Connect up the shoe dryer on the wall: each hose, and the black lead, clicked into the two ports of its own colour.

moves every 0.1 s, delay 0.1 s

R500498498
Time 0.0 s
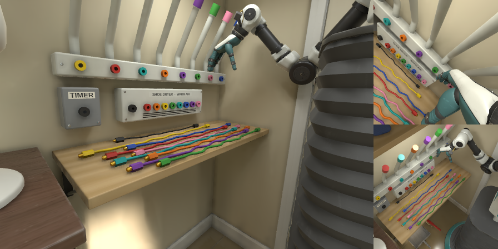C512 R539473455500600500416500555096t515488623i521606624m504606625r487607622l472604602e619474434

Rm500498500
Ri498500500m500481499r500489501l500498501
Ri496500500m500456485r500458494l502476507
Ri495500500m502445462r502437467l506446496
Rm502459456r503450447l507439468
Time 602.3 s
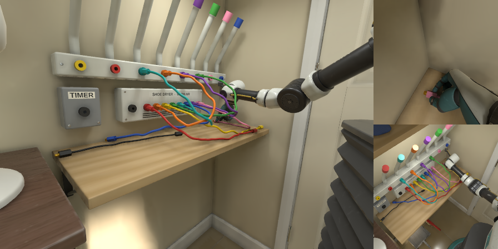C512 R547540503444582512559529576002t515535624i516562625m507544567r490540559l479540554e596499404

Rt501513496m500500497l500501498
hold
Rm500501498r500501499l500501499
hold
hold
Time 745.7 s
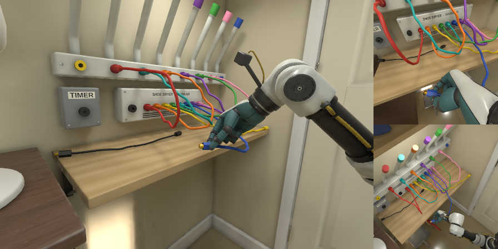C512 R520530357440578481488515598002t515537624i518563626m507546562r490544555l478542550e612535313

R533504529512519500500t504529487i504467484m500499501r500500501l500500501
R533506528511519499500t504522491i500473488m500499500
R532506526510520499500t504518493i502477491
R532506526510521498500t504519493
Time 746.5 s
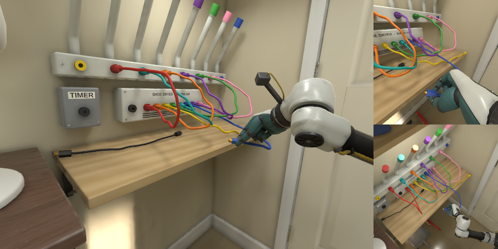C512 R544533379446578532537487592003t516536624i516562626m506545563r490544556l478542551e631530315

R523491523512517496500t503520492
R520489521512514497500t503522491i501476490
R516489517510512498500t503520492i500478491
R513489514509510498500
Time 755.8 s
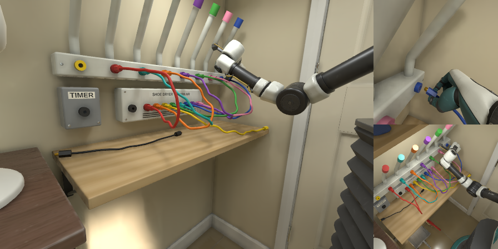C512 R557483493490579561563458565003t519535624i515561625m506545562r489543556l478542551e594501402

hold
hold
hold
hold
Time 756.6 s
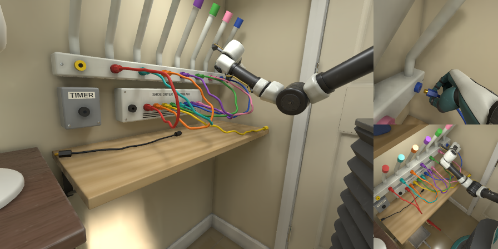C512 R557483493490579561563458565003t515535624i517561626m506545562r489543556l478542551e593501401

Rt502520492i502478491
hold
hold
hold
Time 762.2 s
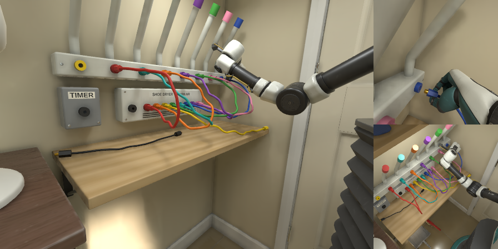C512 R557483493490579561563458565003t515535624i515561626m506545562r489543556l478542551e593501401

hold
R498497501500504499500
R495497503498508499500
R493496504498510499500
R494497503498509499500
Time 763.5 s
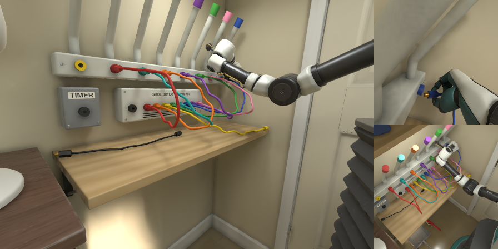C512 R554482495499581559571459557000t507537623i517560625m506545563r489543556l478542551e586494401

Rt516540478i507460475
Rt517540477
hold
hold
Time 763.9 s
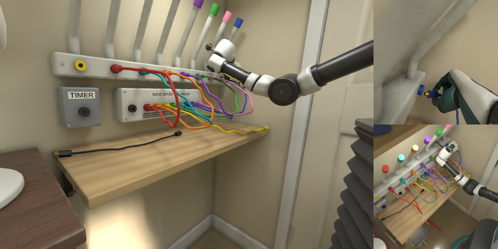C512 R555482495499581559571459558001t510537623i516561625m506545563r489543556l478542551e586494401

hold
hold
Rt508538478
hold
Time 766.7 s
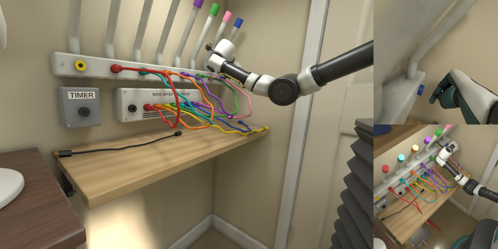C512 R555482495499581559571459557000t510558616i521530614m506546564r490542558l478541552e586494401

Ri496520511
Rt506490504r500500503
Rt505491504i498512505
Rt505492504i499512505
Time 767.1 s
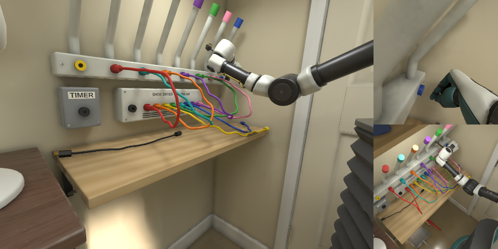C512 R555482495499581559571459557000t508550621i519541622m506544574r490540566l479539560e586494401

Rt506493503i500509504
Rt506496502i501506503m500500498r500500498l500500498
R502498497t505496501
R505500494499499498500t505490503i501511504
R511502488498498495500t504481503i499520504m500500501r500500501l500500501
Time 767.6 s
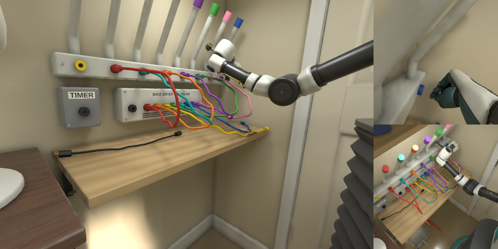C512 R555483494500581559570458558000t509547621i520545624m506544572r490540564l479539558e586494401

R518505481498496491500t504478503i499524504m500500502r500500502
R525506475497493488500i499520502
R531509470496491485500
R533510469496490483500t501497500i499503499
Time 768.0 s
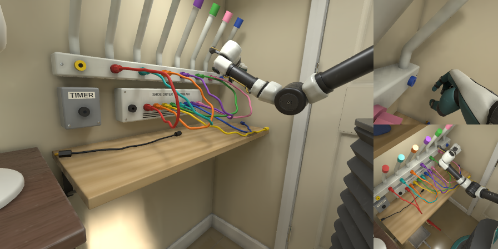C512 R563485487506583556559452565013t513527624i519567626m506544574r490540566l478539559e595504400

R533512469496489482500i498501499
R531512472497489482500
R528513475497488483500t501500500i498500500
R526514479497488483500
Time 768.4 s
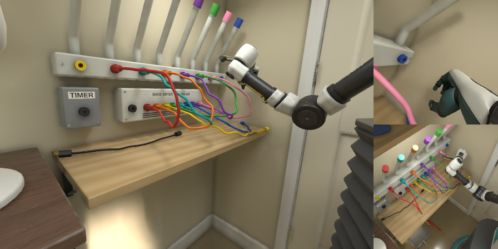C512 R576491475518582554534444575014t514526624i516567626m506544574r490540566l478539559e611514398

R523516482497488483500
R521518485497488483500t501500501i499500500
R518519488497487483500
R516520491497487483500
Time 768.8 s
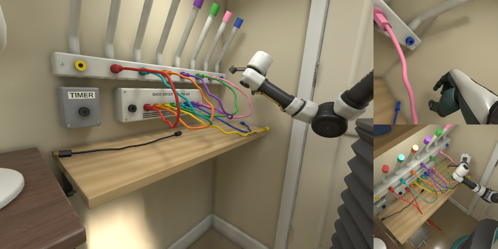C512 R583498470526580554512442581014t514526624i515568626m506544574r490540566l478539559e627518397

R513521494498487483500
R511522496498487483500
R509523498498487483500
R508522500498487484500
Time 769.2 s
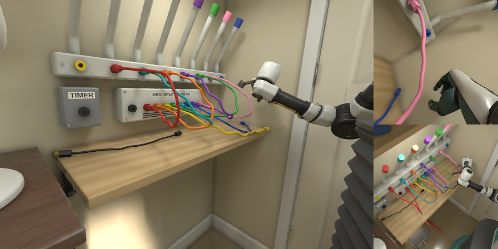C512 R588506469534575556485445582014t515526625i515568626m506544574r490540566l478539559e642518396

R506523502497487484500
R505521503497487484500
R503522504497487484500
R502521504498487484500
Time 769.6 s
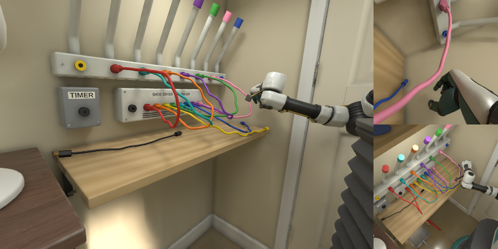C512 R590515470540570560461454580014t515526625i515568626m506544574r490540566l478539559e652516396

R501521506498487484500
R500520506497487483500
R499519508497486484500
R497517508497486484500
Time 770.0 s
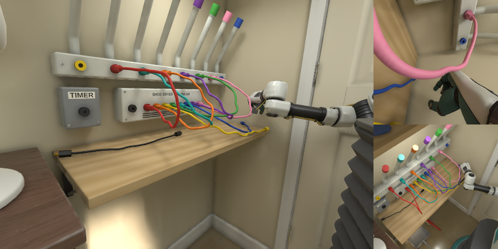C512 R590524474543563565437470571014t515526625i515568626m506544574r490540566l478539559e657514396

R496516510497486485500
R494515511496486486500
R493514513496485486500
R491512514495484487500
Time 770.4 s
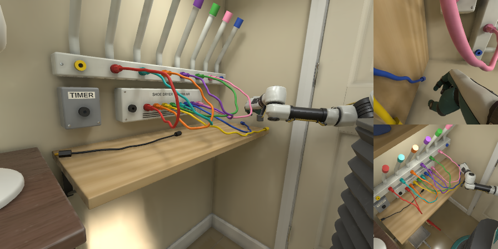C512 R589529478543558569422485561014t515526625i515568626m506544574r490540566l478539559e659512397

R490509515495485489500
R489507515495486491500
R490505515496487492500
R490503514496488493500
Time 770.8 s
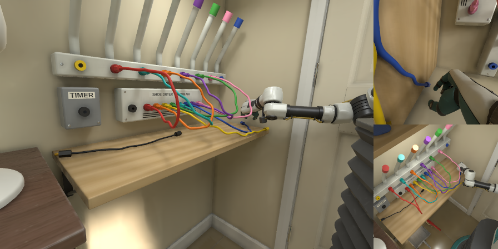C512 R585533484537558573411499546014t515526625i515568626m506544574r490540566l478539559e657510400

R490501513496489495500
R490500511496491496500
R491500510496492497500
R493499509496493498500
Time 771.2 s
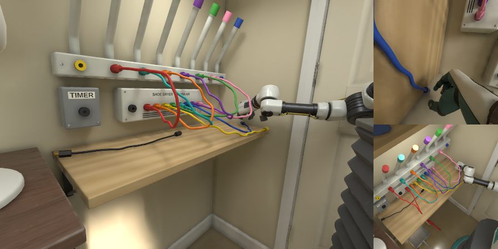C512 R581534489532559574406507535014t515526625i515568626m506544574r490540566l478539559e654508403

R495498507497494499500
R496497504498496499500
R498498501
R499498500
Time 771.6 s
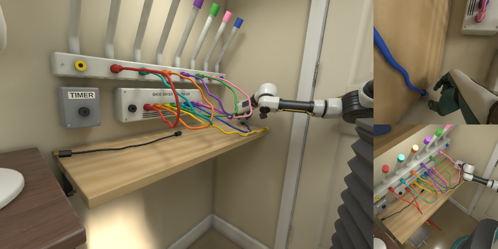C512 R579534492529561573405510529014t515526625i515568626m506544574r490540566l478539559e653507404

hold
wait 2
R501501501500499500500
R502505503500498500500
R503511504501497500500
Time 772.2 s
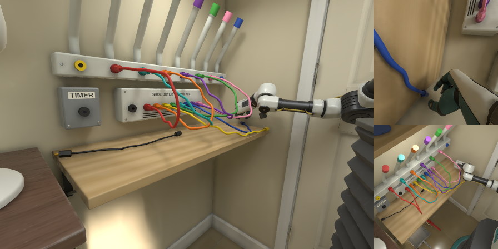C512 R579535492528562574405510528014t515526625i515568626m506544574r490540566l478539559e652507404

R503514504501497500500
R502513502
R501510500
hold
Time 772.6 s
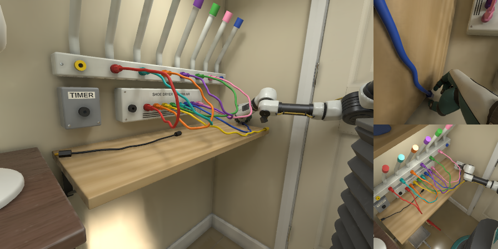C512 R580540494526561575404510526014t515526625i515568626m506544574r490540566l478539559e652509403

R500502499
hold
hold
hold
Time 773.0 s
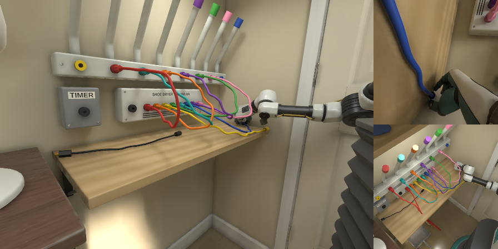C512 R580541494526561575404509525014t515526625i515567626m506544574r490540566l478539559e652510402

R499499499t500506500i500494500
R498498498
R497498498t500506500i500494500
R496498497t500500499i501493500
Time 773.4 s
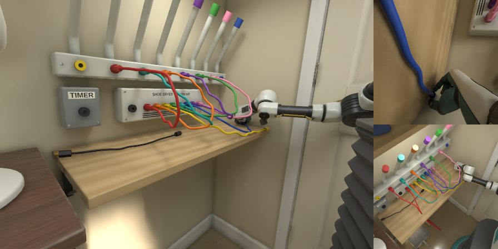C512 R579541494526561575404510526008t515530625i515564626m506544574r490540566l478539559e651510402

R496498497t501507498i501493498
R496499497t502519494i503484494m500500497r500500497l500500498
Rt503528490i504478490l501500497
R499498498t502519494i502486495m500500497r500500497
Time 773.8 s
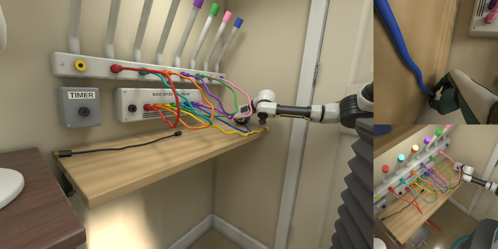C512 R578541493526561575404510526005t515531624i516560625m506544573r490540565l478539558e649511401

Rt503520493i503484494m500500497r500500497l501501497
Rt503522492i503481492m500500497
R500497499t502515496i502488496m500500497r500500497l500500498
R499496499t502513496i502489496m500500497r500500497l500500498
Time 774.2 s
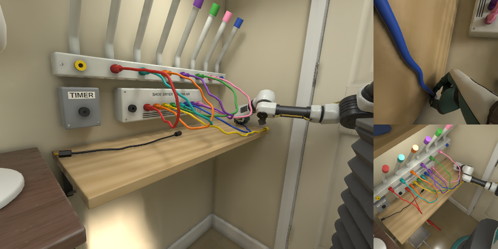C512 R578541493526561575404510525005t515532624i516560625m506544569r491540561l479540555e649511402

R499491497m500500497l500500498
R499487495m500500497r500501497l500501498
R500482493m500500497
R500481493
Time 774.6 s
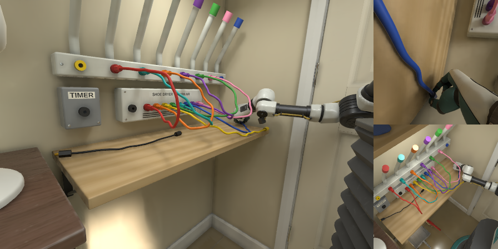C512 R577539492526561575404510525005t516532624i516561625m507544565r491541558l479540552e651510402

R500484495m500501498r499501499l500501499
R500491497
hold
Rt500513496r500502499
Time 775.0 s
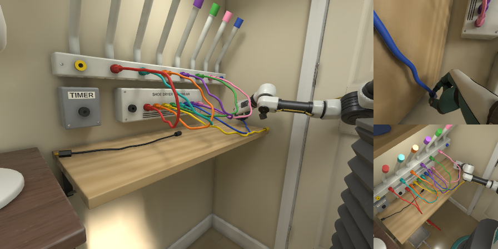C512 R577535491526561575404510525005t516532624i516561625m507545563r490542556l478542551e652508404

hold
hold
R499492498499499499500
R498487497498498497500t500514496i502487496
R497477495497496494500
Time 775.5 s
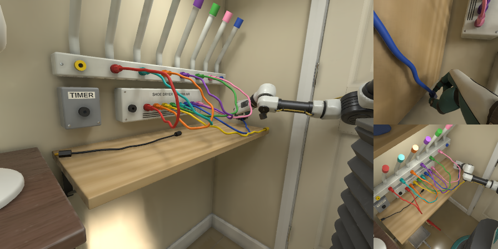C512 R577534491526561575404510525005t516533624i516561625m507545563r490543556l478542551e652507405

R496472493496494491500
R494463492495492489500
R492458492495491487500
R491453493496489487500
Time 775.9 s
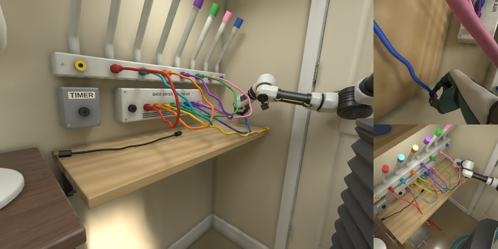C512 R575523489527562573404523516005t516533624i516561626m507545563r490543556l478542551e649502410

R490451494497487487500i502486495
R490450497499486489500
R490453500501485491500
R490458504504483493500
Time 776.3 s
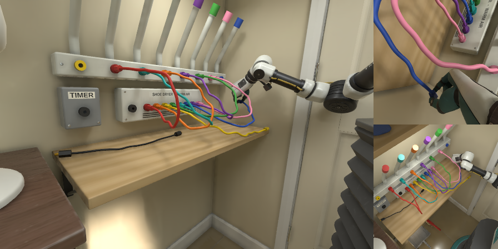C512 R571506488524561576407538500005t516533624i515561625m507545563r490543556l478542551e640497415

R490464508505483494500
R489468511505483494500
R488470513504484492500
R487473512503484491500
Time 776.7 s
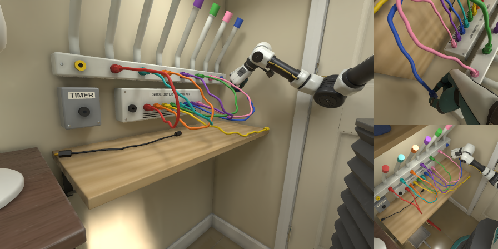C512 R567493492512555583413546482005t516533624i515561625m507545563r490543556l478542551e632493417

R488475510503484490500
R490479506503485490500
R493482502504486492500
R496486499504488494500
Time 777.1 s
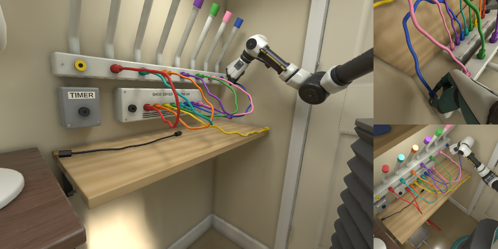C512 R561484496500550586426558466005t516533624i515561625m507545563r490543556l478542551e620490418

R498489498503490496500
R499493498502493497500
R500494498502495498500t498512496i503485495
R500496498501497499500
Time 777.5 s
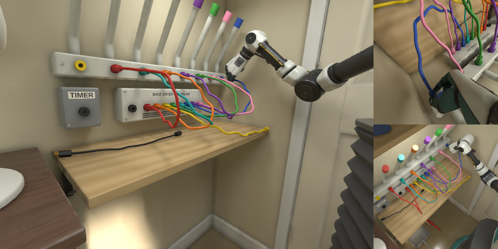C512 R560482496494548587432562461005t516534624i515561625m507545563r490543556l478542551e619489419

hold
hold
hold
R494498497499498499500
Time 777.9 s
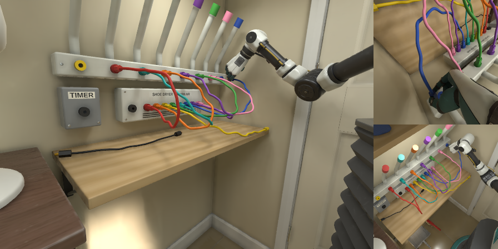C512 R560481496492548588433563460005t516534624i516561626m507545563r490543556l478542551e619489419

R488497497499497498500
R482497498498496497500
R480497500498496497500
R484497502
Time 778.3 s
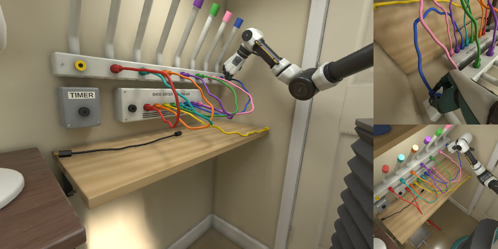C512 R555481496490550586437564456005t516534624i516561626m507545563r490543556l478542551e610487417

R490497503
hold
Rt498515495i502483494
Rt498518494i502480492
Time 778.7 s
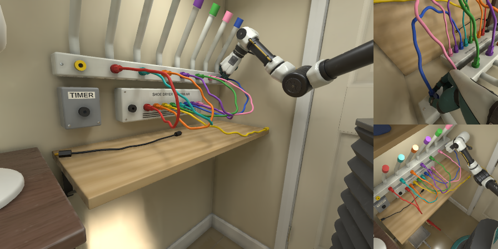C512 R552481497489551586438564455004t516534624i517561626m507545563r490543556l478542551e606486416

Rt499521492i503477490
Rt499524490i504474488
R499497500t500526489i506472487
Rt500527488i505470486
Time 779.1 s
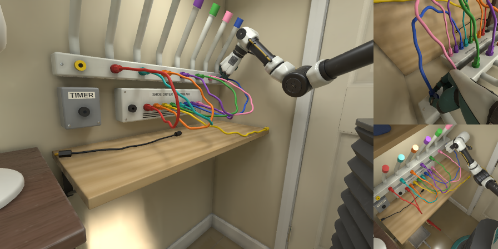C512 R552481497490551586438564455003t516535624i516560625m507545563r490543556l478542551e605486416

hold
hold
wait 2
R500497501
hold
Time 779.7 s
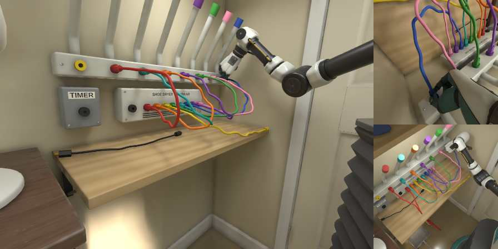C512 R552481497490551586438564455003t517535624i516561625m507545563r490543556l478542551e605486416

R499497502
hold
hold
hold
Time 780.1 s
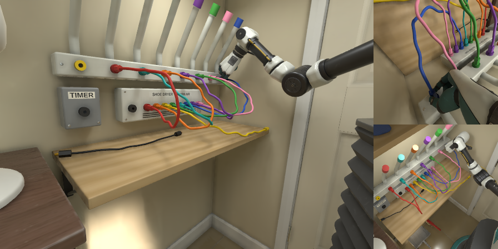C512 R552482497490551585438564454003t517535624i516561625m507545563r490543556l478542551e605486416

R499496502499497499500
R498495504497494497500
R498494506495491495500t498526488i505470485
R497494507495491495500
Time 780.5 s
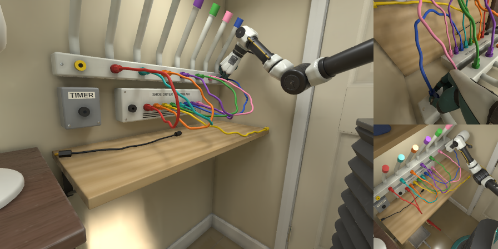C512 R552481497487555583443564448003t517536624i516561625m507545563r490543556l478542551e602482417

R495495508496492495500
R492496508497494497500
R492497507t502527488i504470486
R494498505500499500500
